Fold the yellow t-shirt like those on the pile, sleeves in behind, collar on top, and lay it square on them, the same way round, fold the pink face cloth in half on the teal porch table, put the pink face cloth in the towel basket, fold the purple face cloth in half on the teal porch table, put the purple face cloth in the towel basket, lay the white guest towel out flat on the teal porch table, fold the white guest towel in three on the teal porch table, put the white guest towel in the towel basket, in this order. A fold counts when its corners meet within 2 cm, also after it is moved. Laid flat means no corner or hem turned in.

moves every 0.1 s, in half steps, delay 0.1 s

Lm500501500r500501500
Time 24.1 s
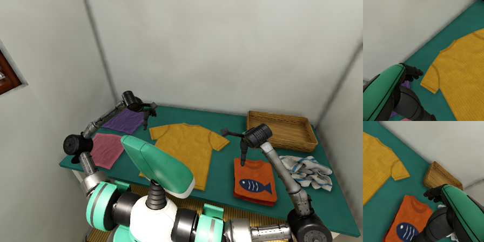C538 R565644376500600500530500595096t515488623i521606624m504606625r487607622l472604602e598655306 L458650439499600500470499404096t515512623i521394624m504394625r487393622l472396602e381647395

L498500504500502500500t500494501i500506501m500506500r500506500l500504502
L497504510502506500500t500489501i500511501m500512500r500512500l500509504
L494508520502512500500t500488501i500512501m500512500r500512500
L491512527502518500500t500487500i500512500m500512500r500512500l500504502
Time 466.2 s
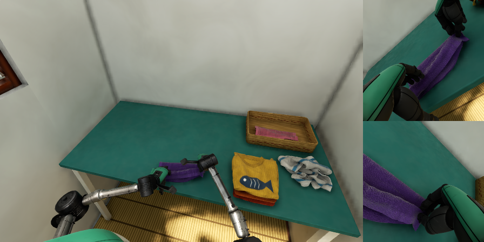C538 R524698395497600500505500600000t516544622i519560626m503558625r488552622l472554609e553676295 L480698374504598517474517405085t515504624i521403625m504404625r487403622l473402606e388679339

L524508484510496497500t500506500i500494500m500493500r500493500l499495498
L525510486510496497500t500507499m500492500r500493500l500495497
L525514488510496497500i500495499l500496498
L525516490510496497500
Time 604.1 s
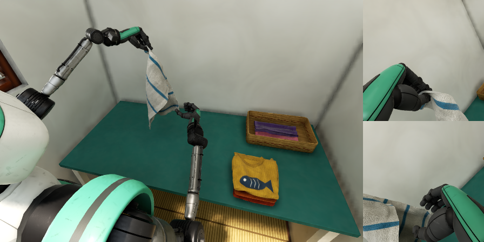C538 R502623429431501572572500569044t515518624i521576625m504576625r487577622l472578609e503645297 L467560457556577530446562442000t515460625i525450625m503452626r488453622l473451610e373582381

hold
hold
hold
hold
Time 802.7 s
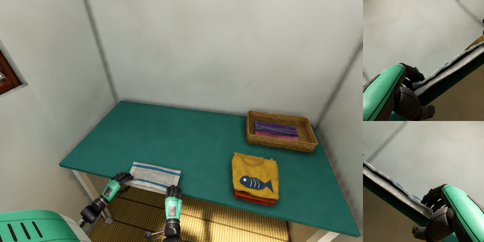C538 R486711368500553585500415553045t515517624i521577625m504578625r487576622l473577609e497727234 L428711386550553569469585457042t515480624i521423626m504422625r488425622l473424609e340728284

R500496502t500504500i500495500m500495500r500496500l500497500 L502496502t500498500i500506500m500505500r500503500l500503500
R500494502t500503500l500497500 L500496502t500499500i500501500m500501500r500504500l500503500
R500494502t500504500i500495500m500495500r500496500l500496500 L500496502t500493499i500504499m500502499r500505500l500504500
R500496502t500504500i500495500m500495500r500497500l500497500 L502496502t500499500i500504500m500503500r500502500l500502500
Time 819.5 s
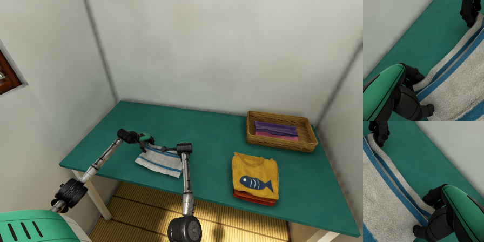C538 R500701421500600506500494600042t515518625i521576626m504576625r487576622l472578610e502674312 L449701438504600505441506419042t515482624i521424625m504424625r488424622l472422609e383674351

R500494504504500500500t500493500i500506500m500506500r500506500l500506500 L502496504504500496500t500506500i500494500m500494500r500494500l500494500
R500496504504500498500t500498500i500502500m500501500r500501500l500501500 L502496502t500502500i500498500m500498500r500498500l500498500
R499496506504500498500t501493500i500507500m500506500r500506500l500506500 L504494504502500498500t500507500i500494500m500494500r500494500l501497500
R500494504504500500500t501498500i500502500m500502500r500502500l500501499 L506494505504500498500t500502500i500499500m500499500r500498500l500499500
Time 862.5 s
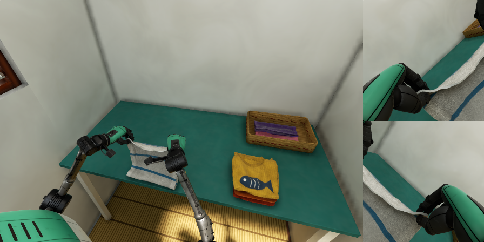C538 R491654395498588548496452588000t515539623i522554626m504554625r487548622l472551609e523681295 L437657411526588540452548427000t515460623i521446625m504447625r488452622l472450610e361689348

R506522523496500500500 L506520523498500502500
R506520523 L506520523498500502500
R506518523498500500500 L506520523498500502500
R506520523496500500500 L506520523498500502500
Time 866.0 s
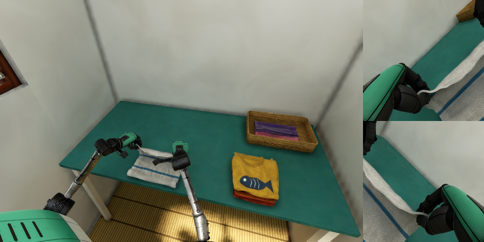C538 R494679405498593537495463593000t515539623i522554626m504554625r487548622l472551609e520687295 L440681420520593531449537423000t515460623i521446625m504447625r488452622l472450610e362695345

R492522477 L494518479498500500500
R494522477 L494520479
R494520477498500502500 L496520482498500502500
R494520479e512506483 L496520482498500502500
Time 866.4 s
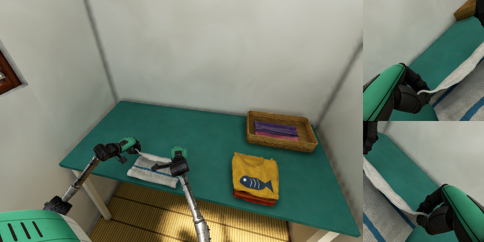C538 R493684400498593536495464593000t515539623i522554626m504554625r487548622l472551609e522690292 L438685416520593530449537422000t515460623i521446625m504447625r488452622l472450610e358698344

R494520479496500500500 L494520481498500502500
R494520477 L494518479498500502500
R492520477496500500500 L494518479496500502500
R494522477 L496520482
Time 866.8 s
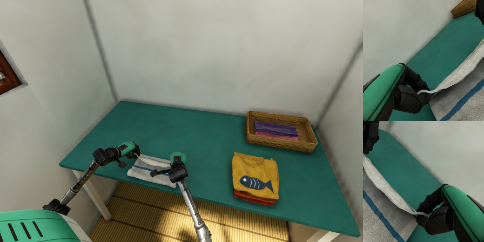C538 R491688395498594534495466594000t515539623i522553626m504554625r487548622l472551609e524692288 L437689412519594529449534421000t515460623i521446625m504447625r488452622l472450610e356700341

R494520479496500500500 L496520482498500502500
R494522479496500500500 L494520481498500504500
R494520477496500500500 L494520479
R494520477496500500500 L494518479496500502500
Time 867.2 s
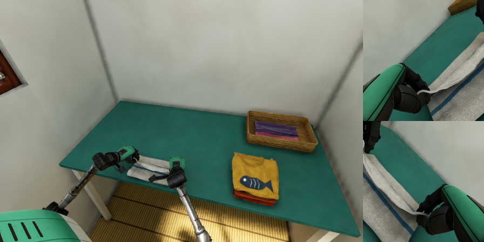C538 R490693390499595531496469595000t515539623i522553626m504554625r487548622l472551609e525695284 L436694408518595527448533421000t515460623i521446625m504447625r488452622l472450610e354703339

R494520479496500500500 L494518479496500502500
R494520479496500500500 L494518481496500504500
R496518482494500501500 L496516482496502504500
R495514484494500501500 L495512484496500504500
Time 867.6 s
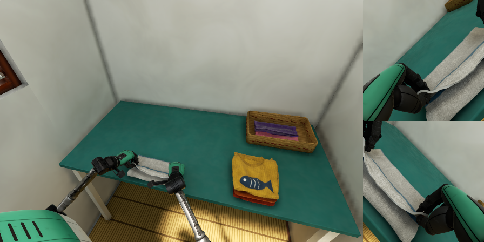C538 R489698386498596528496472596000t515539623i522553626m504554625r487548622l472551609e526696281 L435698403516596524447529420000t515460623i521446625m504447625r488452622l472450610e352705337

R495512488494500499500 L497510488496500502500
R497508492 L499508492496500502500
R498502496498500500500
R500500498
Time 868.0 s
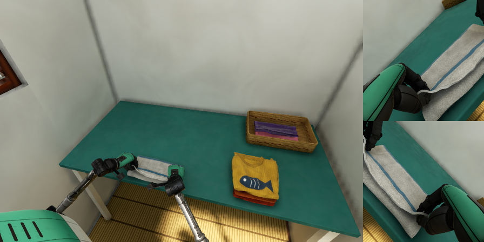C538 R488699384499597526496474597000t515539623i522553626m504554625r487548622l472551609e526697280 L435700402515597522447526419000t515460623i521446625m504447625r488452622l472450610e351705337

hold
Lt502485494
L498498498
R500500498 L498500496
R498500498 L499500494
R498500498498500500500 L499500492498500502500
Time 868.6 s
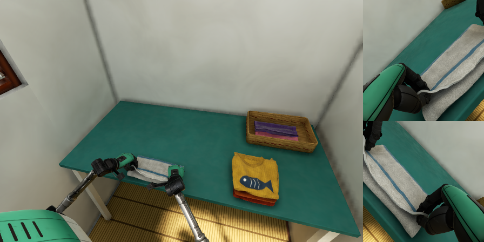C538 R488700384499597526496474597000t515539623i522553626m504554625r487548622l472551609e526697280 L434700401515596522447526419000t515460623i521446625m504447625r488452622l472450610e351705337

R498500496 L497500492
R498502496 L497500492
L497500492
R498500498498498500500 L499500492500500502500
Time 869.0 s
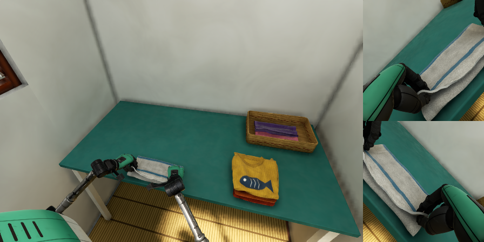C538 R488700383499597525496475597000t515539623i522553626m504554625r487548622l472551609e526697280 L434700399514597521447525419000t515460623i521446625m504447625r488452622l472450610e351706336

R498500498 L499500494
R500500498
hold
hold
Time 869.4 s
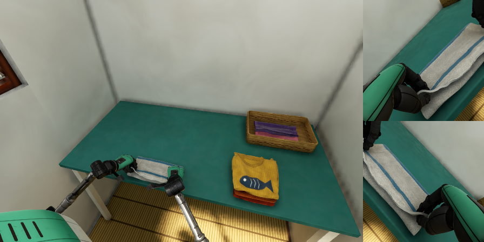C538 R488700383499597524495476597000t515539623i522553626m504554625r487548622l472551609e526697280 L434700398513597521447525419000t515460623i521446625m504447625r488452622l472450610e350706336

hold
R500500498496500500500t501513496i499492497m500496499r500501500 L498498496496500502500t502487495i500509497m501503499r500499500l500499500
R499498494492500499500t501507498i499497498m500499500r500505500l500504500 L497498494492500503500t501494498i500504498m501500500r500495500l500496500
R499498492490500499500t500496500i499506499m500506500r501508500l500512500 L497498494491500505500t500505501i500495500m500493501r500493499l499486501
R499500492490502499500t500497501i499504500m500503500r500508500l500508500 L497498494491500507500t500504501i500497500m500495501r500492500l500493500
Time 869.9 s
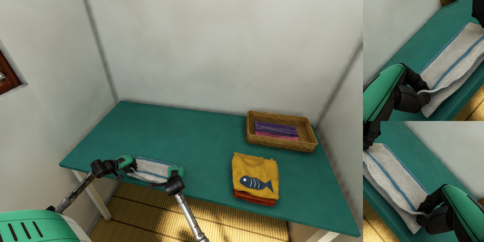C538 R488700382499598520495480598000t515539624i522555626m504555625r487551622l472553609e526696282 L433700397512598517446521418000t515460623i521445625m504447625r488449622l472447610e351705337

R501498494490502499500t500490501i500509500m500508500r500508499l500509500 L499498494491500505500t500511501i500491500m500490500r500489500l501489500
R501498494490500499500t500495500i500504500m500503500r500506500l500504500 L496498496491500505500t500504501i500497500m500497500r500494500l501498499
R501498494490500499500t500492500i500507500m500508500r500509500l500508500 L496498496491500505500t500507500i500493500m500494500r500492500l501493499
R501498494490500499500t500498500i500501500m500502500r500504500l500503500 L497498494491500505500t500502500i500499500m500499500r500497500l500498499
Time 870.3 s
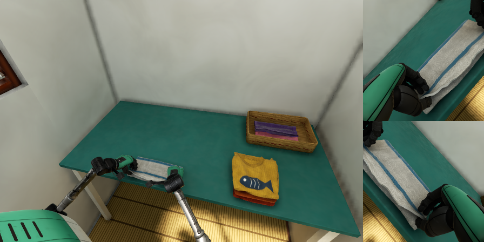C538 R488700380500599513495487599015t515532624i521562625m504562625r488561621l472564609e525694284 L432700396507599511445513417015t515468625i521438625m504438625r488439621l472437609e353703339

R499496494492500499500t500494500i500506500m500506500r500507500l501507500 L497498494491500505500t500507500i500493500m500493500r500493500l500492500
R499496492492500499500t500498500i500502500m500502500r500503500l501502500 L497496494491500505500t500501500i500499500m500498500r500499500l500498500
R501496492490500501500t500492500i500508500m500507500r500507500l500507500 L499496494493500505500t500506500i500494500m500494500r500494500l500494500
R501496494490500501500t500497500i500502500m500502500r500502500l500502500 L499496494493500505500t500502500i500499500m500499500r500498500l500499500
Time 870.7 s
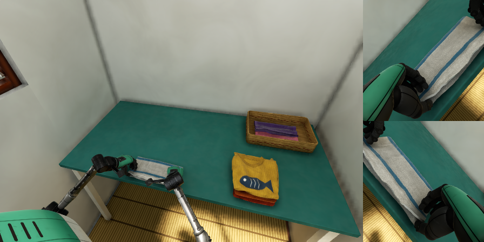C538 R488700379500600506495494600025t515527624i521567625m504567625r488568621l473570609e525693286 L431700395503600504445506417024t515473625i521434625m504433625r488433621l473431609e355701340

R499496494490500499500t500493500i500507500m500507500r500506500l500507500 L497498494491500505500t500507500i500493500m500494500r500493500l500493500
R499496494490500499500t500498500i500502500m500502500r500502500l500502500 L497496494491500505500t500501500i500499500m500499500r500499500l500499500
R501496494490500499500t500493500i500507500m500507500r500507500l500507500 L496496496491500505500t500506500i500494500m500494500r500494500l500494500
R501496494492500499500t500498500i500502500m500502500r500502500l500502500 L496496496491500505500t500502500i500499500m500498500r500499500l500499500
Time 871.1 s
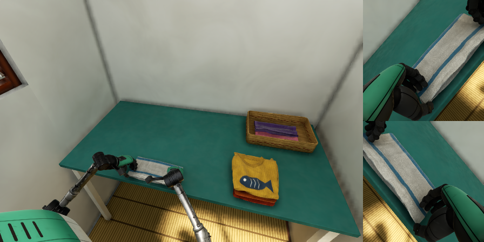C538 R488699377500600499495501600037t515521624i521573625m504573625r487573621l473575610e524691288 L431699393500600499445499417033t515477625i521429625m504429625r487428621l472426609e357700342

R499498494494500499500t500493500i500507500m500507500r500507500l500507500 L497498494t500507500i500493500m500493500r500494500l500493500
R499498494t500498500i500502500m500502500r500502500l500502500 L497498494498500502500t500501500i500499500m500499500r500499500l500499500
R501498494t500493500i500507500m500507500r500507500l500506500 L497498494t500506500i500494500m500494500r500494500l500494500
R501498492t500498500i500501500m500501500r500502500l500501499 L497496494t500502500i500499500m500499500r500498500l500499500
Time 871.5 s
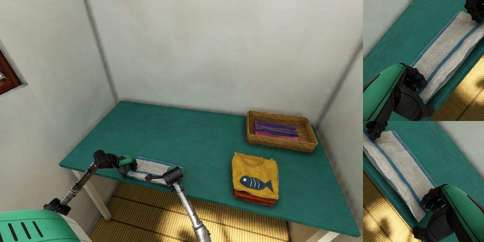C538 R488699376500600495495505600048t515516624i521579625m504579625r487579621l472581610e524690289 L430699392497600495445494417043t515482625i521424626m504424626r487424622l472422609e357699342

R501498492t500493500i500506500m500506500r500507500l500506499 L497498494t500507500i500493500m500494500r500493500l500494500
R501498492t500498500i500501500m500501500r500502500l500502500 L496498496t500501500i500499500m500499500r500499500l500499500
R501498492t500493500i500507500m500507500r500506500l500507500 L496498496t500506500i500494500m500494500r500494500l500495500
R501498494t500498500i500502500m500502500r500501500l500501500 L497498494t500502500i500499500m500498500r500499500l500498500
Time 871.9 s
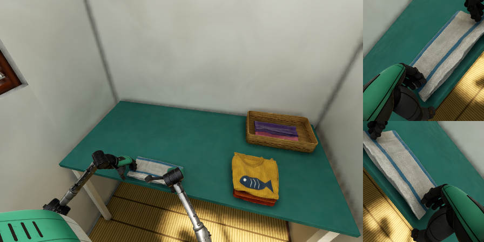C538 R488699374501600495495505600059t515510624i521584625m504584625r487585622l472587609e525691287 L429698391497600495445495417053t515487625i521419626m504419626r487418622l472417609e356699342

R501498494t500493500i500507500m500507500r500506500l500505499 L497498494t500507500i500493500m500493500r500493500l500493499
R499500492t500498500i500502500m500502500r500502500l500501500 L495498493t500502500i500498500m500498500r500498500l500498500
R499500492t500493500i500507500m500507500r500507500l500506498 Lt500507500i500493500m500493500r500493500l500495499
R501498494t501498500i500502500m500502500r500502500l500502499 L497498494t500503500i500497500m500497500r500497500l501501501
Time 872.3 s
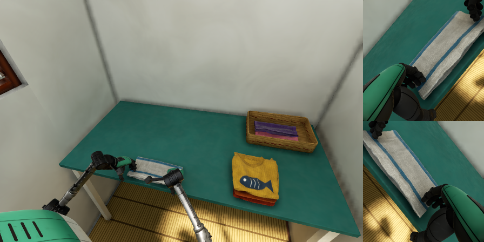C538 R488699373500600495495505600069t514505624i521589625m504589625r487589622l472591609e525691287 L428698390497600495445495417062t515492625i521414626m504414626r487414622l472411609e356700342

R501498494t501493500i500507500m500507500r500507500l500506498 L497498494t500508500i500492500m500492500r500492500l501496499
R501498492t500497500i500502500m500503500r500503500l500503499 L495500493t500504500i500497500m500497500r500497500l500496499
R499498492t500492500i500507500m500507500r500508500l500507497 L494500495t500508500i500493500m500493500r500493500l500492497
R499498494t500497500i500502500m500503500r500503500l500504498 L497498494t500504500i500496500m500496500r500496500l500495498
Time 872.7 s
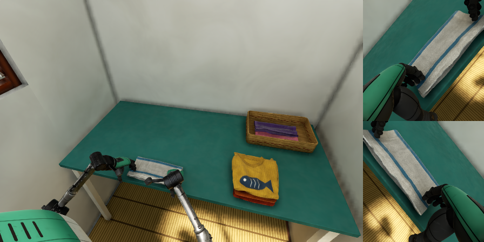C538 R488698372500600495495505600081t515499624i521595626m504595625r487595622l472595607e526691286 L428698389497600495445494417076t515499625i521407626m504407626r487407622l473407608e355700341

R501498494t500493500i500506500m500507500r500507500l500506497 L497498494t501508500i500492500m500491500r500491500l500492496
R501498492t500497500i500503500m500503500r500503500l500503498 L497498494t501504500i500496500m500496500r500496500l499496498
R501498492t500493499i500507499m500507500r500507500l499506497 L497498494t500508498i500493498m500492499r500492500l499493497
R501498494m500505500 L497498494m500494499r500494500l499494497
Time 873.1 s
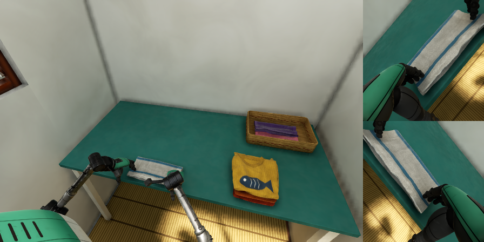C538 R488698370500600495495505600095t515492624i521602626m504601626r487602622l472601604e527691285 L427698387497600495445495417092t515507625i521399626m504400626r487399622l473402605e354700341

R500496496 L498494498m500495500
R500492498 L500490500l500498499
R500486500 L500486500i500499500
R498482500 L500482498
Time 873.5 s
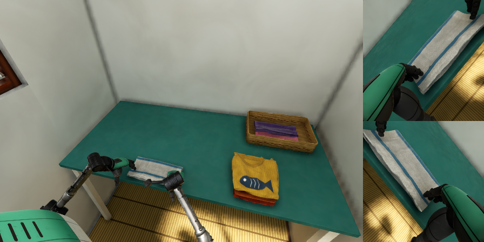C538 R488697370500600495495505600096t515488623i521604625m504606626r487607622l471605602e527691285 L427697387497600495445495417096t515512623i521395624m504394625r487393622l472396602e354700342

R498480500 L500480498
R500480500 L500482500
R500482500 L500484500
R500486500 L500486500
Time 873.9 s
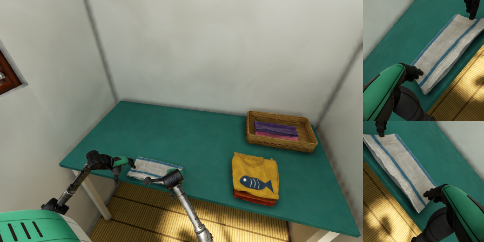C538 R488693370500600495495505600096t515488623i521604625m504606626r487607622l471605602e526689287 L427693387497600495445495417096t515512623i521394624m504394626r487393622l472396602e356698343

hold
hold
hold
hold
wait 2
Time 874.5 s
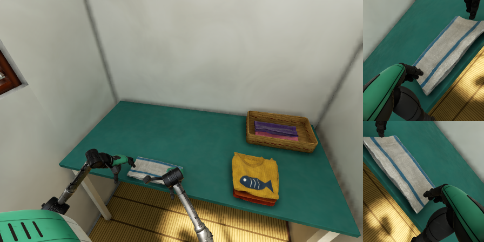C538 R488692370500600495495505600096t515488623i521604625m504606626r487607622l471605602e526689287 L427692387497600495445494417096t515512623i521394624m504394626r487393622l472396602e356697343

hold
hold
hold
hold
hold
hold
hold
hold
hold
hold
hold
hold
hold
hold
hold
hold
R500498498
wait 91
R500502500504500500500 L498502500502500498500
R498506498506502501500 L498504500506500497500
R498510496510502499500 L498510500511500493500
R498512496516502499500 L500512498513502491500
